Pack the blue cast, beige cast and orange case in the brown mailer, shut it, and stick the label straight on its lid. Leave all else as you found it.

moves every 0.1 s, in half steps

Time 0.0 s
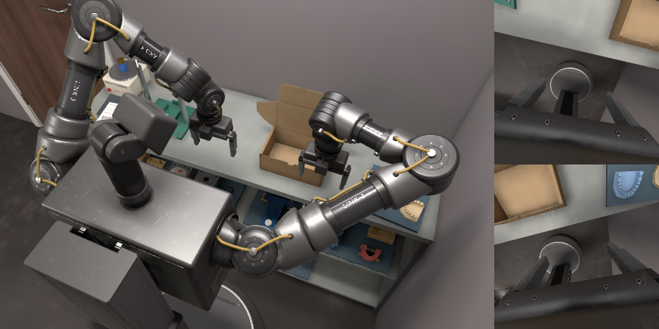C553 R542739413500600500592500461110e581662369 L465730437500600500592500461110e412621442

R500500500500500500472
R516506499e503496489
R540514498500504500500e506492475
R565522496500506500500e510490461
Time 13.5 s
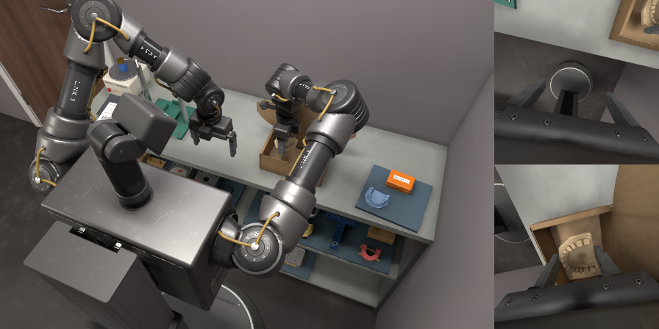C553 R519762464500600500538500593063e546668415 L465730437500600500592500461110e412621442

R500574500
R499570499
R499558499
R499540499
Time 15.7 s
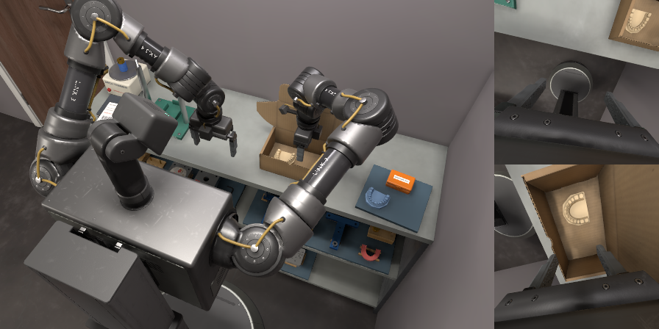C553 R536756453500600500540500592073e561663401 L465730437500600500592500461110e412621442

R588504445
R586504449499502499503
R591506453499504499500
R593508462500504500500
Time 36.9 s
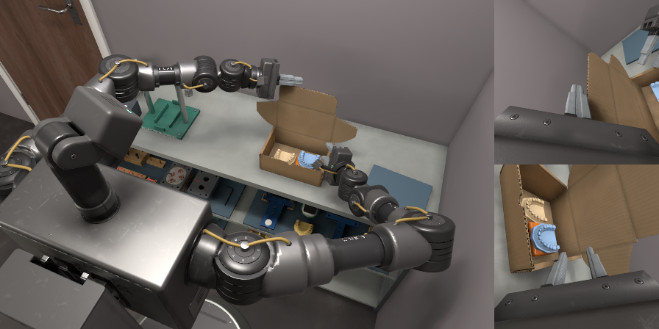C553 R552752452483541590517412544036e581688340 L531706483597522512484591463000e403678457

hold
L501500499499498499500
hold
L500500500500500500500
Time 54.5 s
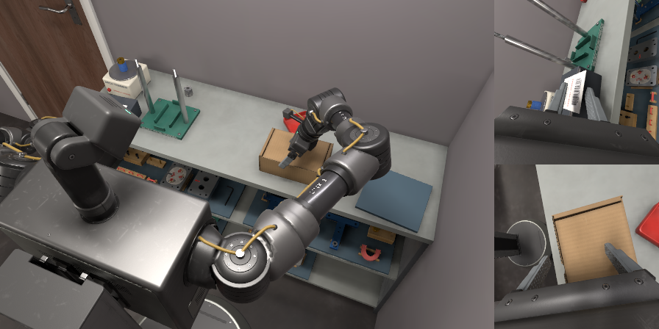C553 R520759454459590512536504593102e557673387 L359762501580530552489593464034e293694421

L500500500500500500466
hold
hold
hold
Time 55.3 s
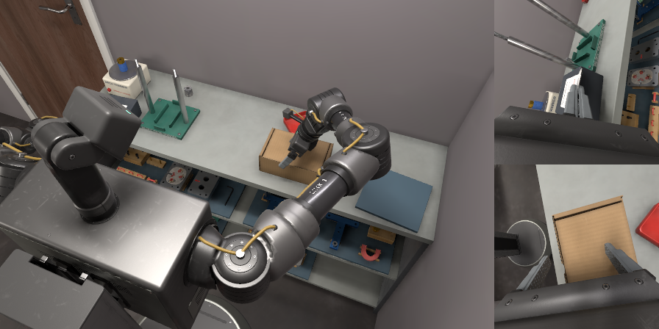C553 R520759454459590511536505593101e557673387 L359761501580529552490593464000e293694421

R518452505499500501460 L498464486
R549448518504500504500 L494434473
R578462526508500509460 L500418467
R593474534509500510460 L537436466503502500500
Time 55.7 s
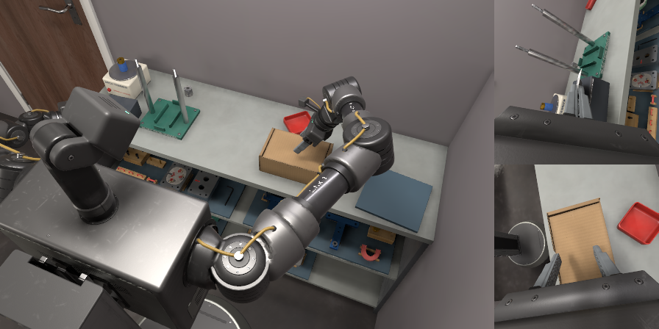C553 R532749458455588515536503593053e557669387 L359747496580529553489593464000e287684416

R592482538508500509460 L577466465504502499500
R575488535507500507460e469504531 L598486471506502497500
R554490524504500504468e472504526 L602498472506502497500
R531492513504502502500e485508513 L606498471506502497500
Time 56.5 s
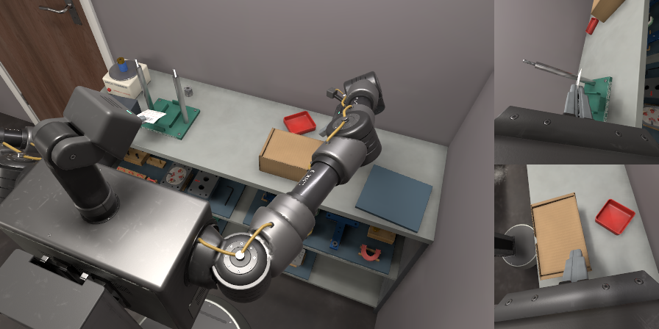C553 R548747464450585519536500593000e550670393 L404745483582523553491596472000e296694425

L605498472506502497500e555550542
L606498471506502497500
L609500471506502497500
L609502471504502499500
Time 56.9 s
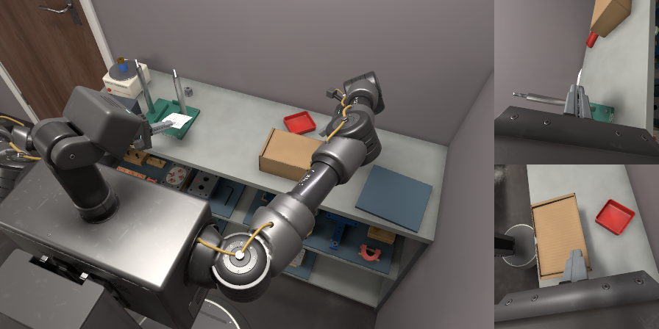C553 R548747464450585519536500593000e550670393 L427745476583520552492597476000e309707433

L606500471504502499500
L605500472506500497500e586556530
L605500472506500497500
L608498470507502499500
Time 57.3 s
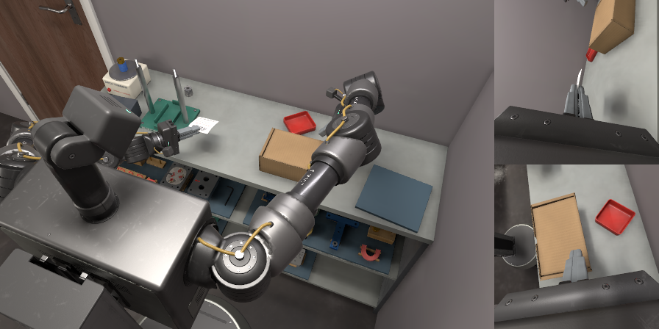C553 R548747465450585519536500593000e550670393 L450745470584516552494598480000e327719439

L608500470
L606500471504500499500
L603500471506502497500e603542504
L603500471506502497500e603534501
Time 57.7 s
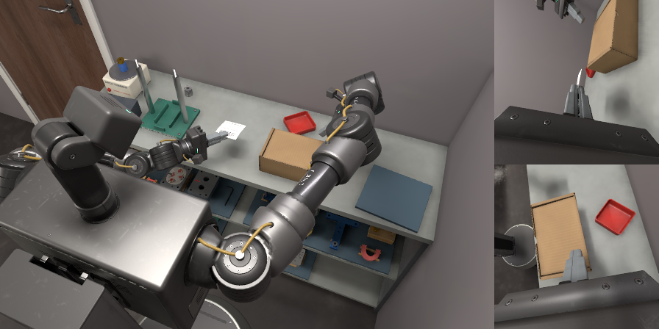C553 R548747465450585519536500593000e550670393 L474745464585513552494599484000e349730441

L606500471506502497500e607530492
L605500472504500499500e607526487
L605502472504500499500e606522482
L606504474506502497500e604516478
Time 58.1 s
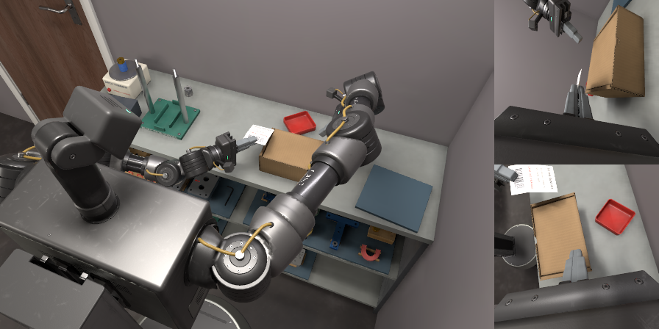C553 R548747464450585519536500593000e550670393 L498745458585510551496599488000e373736438

L605506475506502497500e603510474
L604510478506502500500
L601510481504502499500
L586510484504500499500
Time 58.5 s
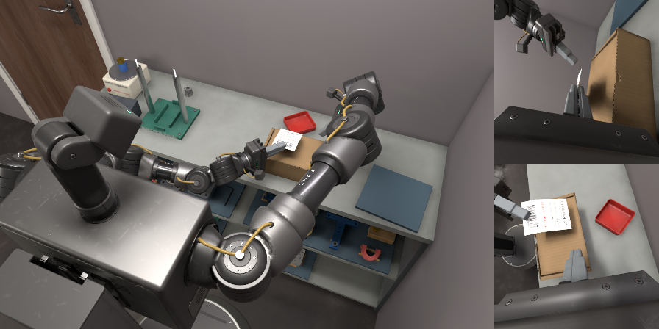C553 R548747465450585519536500593000e550670393 L520747453586506551497600492000e396737431

L561510490503500500500
L531506496
L510502499
hold
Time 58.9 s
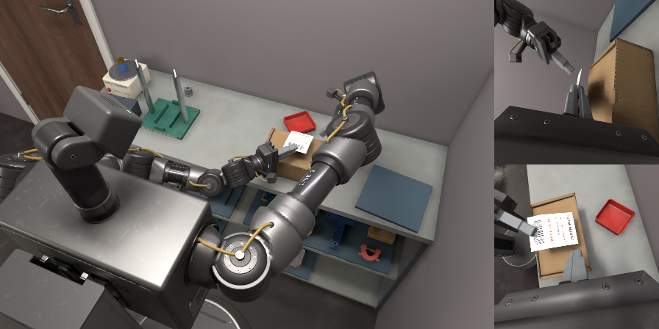C553 R548747465450585519536500593000e550670393 L527748452586506551497600493000e405737427

hold
hold
L500500500
R496500501 L500502500
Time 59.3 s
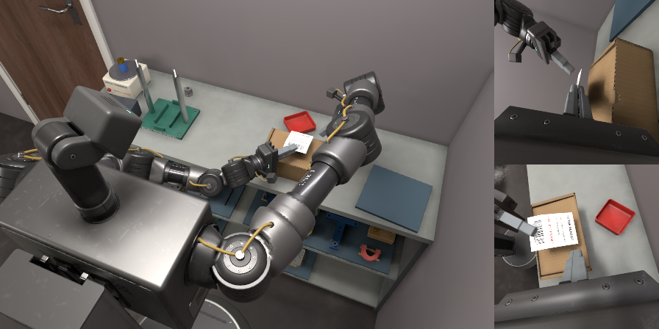C553 R548747465450585519536500593000e550670393 L527748452586506551497600493000e404737427

R471504507 L496516498496500501500
R446512514 L493532498491500502500
R428522519 L490536498490500504500
R427532521500502500500 L492532497490500504500
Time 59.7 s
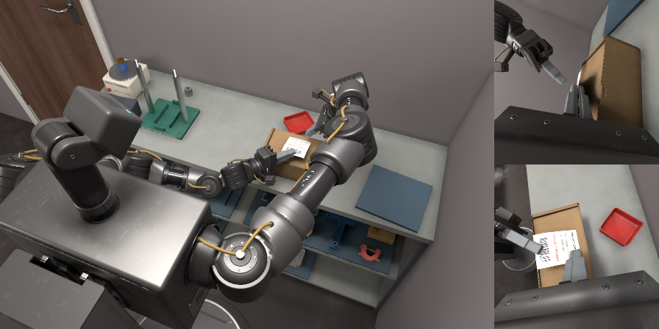C553 R536750468450585519536500593000e549671394 L525754452586511550495599487000e403739426

R447542516 L496520498
R471544510
R489540502
R497530500 L500498500500500500513
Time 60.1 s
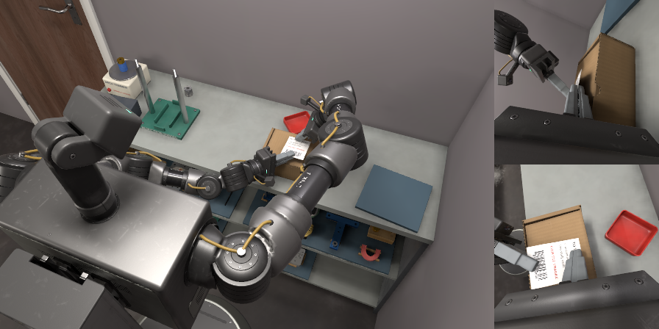C553 R530759470450585519537501593000e546678396 L525756452586512550494599485000e403739425

R499514499
hold
L500498500
L499496499
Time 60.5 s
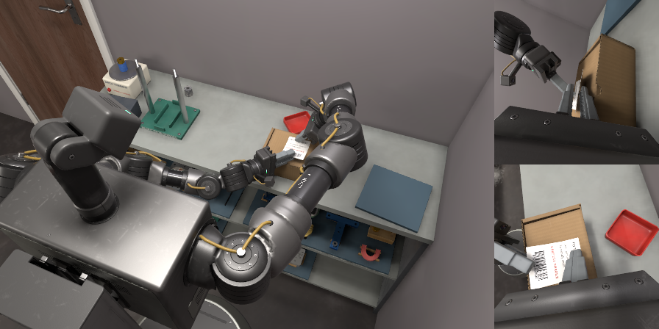C553 R530759470450585520537500593000e546679396 L525755451586512550495599485014e403739425

L485496484e485500508
L472498469
L464500460500502500500
L465508459500506500500
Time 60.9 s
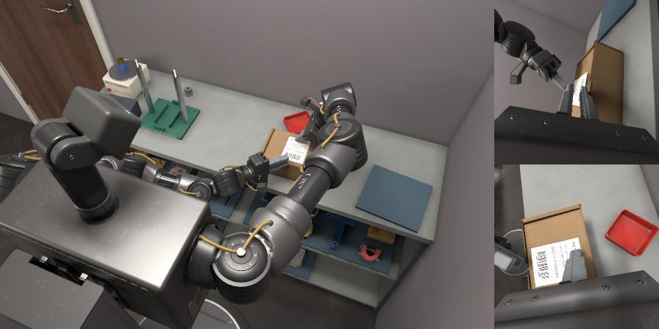C553 R530759470450585520537500593000e546679396 L518755444586512549494599485014e398741426

L481526476500514497500
R497508497 L499542493499522496500
R494508484 L503544500497522497500
R487510468 L503534503499518499500
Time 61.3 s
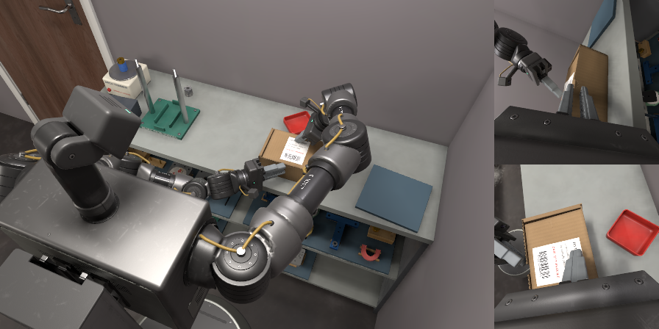C553 R529759468451585520537500593000e548678395 L517763442593511536494599485014e393742427

R485510460 L501518501500510500500
R484510455
R482508457e536496465
R482508457
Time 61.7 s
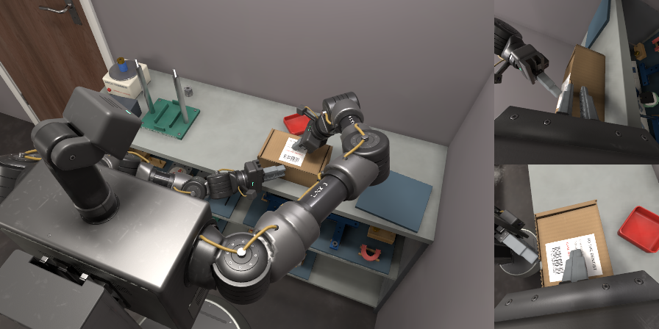C553 R526760460451585521537499593000e557678387 L517765442594511533494599486014e392742428

R482508457
R482508457
R483508461
R485504465 L500496500
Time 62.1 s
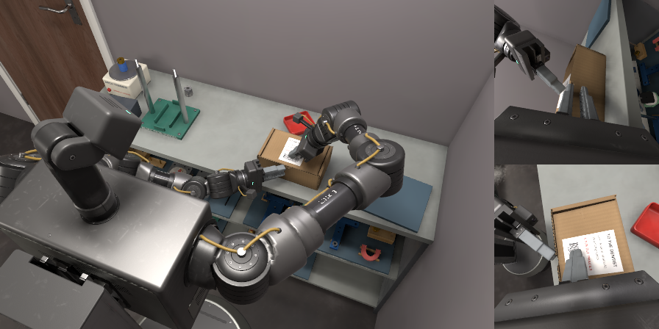C553 R523760452451585520537499593000e563678380 L517764442594511533494599486014e392742428

R491482476 L491478484
R501454489497500500540 L480456469499500499540
R522432491500500500540 L459436478500500500540e458486528
R542428484500498500540 L438424500500500500540e441474542
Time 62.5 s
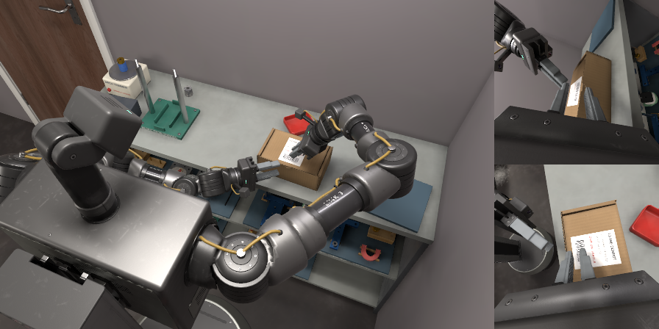C553 R525750448451585520537500593020e567673375 L511754438593511534494599485037e387741431

R558432477500498500540 L430422518500500500540e431468546
R564444475500500500540 L432426524500500500536e431464543
R556456479499500501538 L442436523e442464537
R540468485 L457452515e456472526
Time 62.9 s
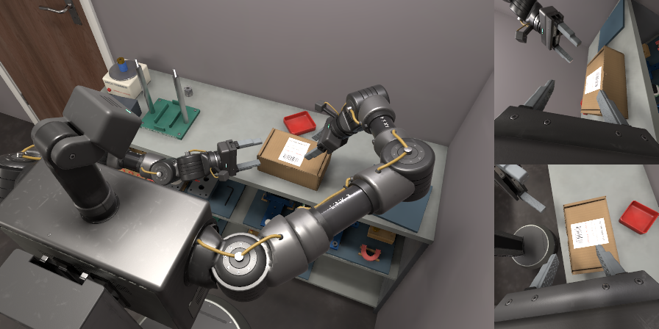C553 R538738443450585519537500593078e571665368 L497739442593511534493599485081e373733441

R520484492500500500500 L476474509e475486514
Le491494505
R501500499
L501500501
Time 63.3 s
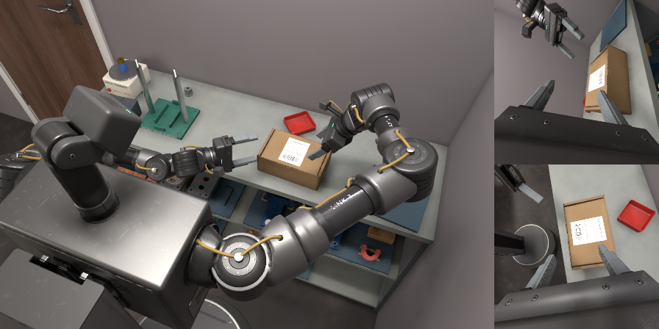C553 R539737443451585519537500593080e572663367 L495737443593511534494599485081e370731442

hold
hold
hold
hold
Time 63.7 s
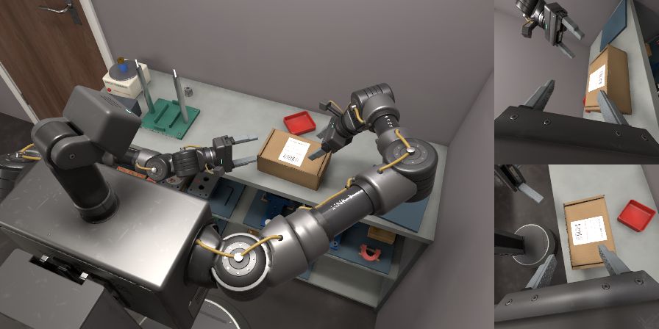C553 R539737443451585519537500593080e572663367 L495737443593511534494599485081e370731443

hold
hold
hold
hold
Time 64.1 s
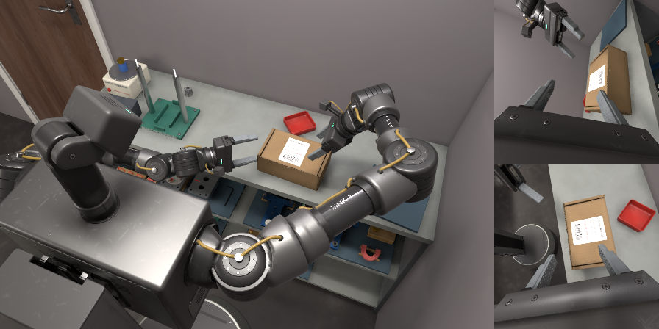C553 R539737443451585519537500593080e572663367 L495737443593511534494599485081e370731443

done
